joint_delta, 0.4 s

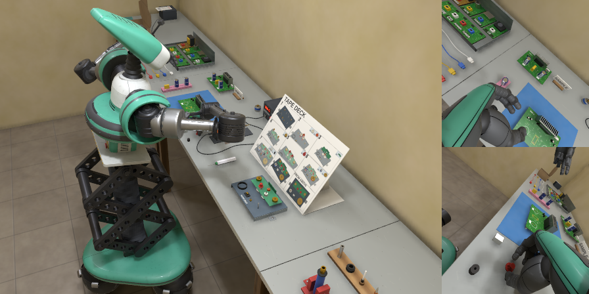R joints 103 37 -111 122 87 -32 -7, 349 51 16, -1 6 -100, 1 100 6, 12, tips 15 27 124, 15 66 125, 6 43 74, -10 40 66, -21 39 59. L joints 138 128 -101 128 93 -82 80, 364 424 199, 33 -72 -61, -53 -67 51, 32, tips 15 -24 124, 24 -70 125, 6 -70 125, -10 -40 66, -21 -39 60. Torso joints 194. Base. Camera -210 -1427 1096, 34 73 -60, 91 -41 2

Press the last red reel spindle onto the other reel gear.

R501508500507499500499493t500504500i500495500m500501500r500500500l500500500 L500500501500501499500499t500501500i500500500m500501500r500500499l500500499
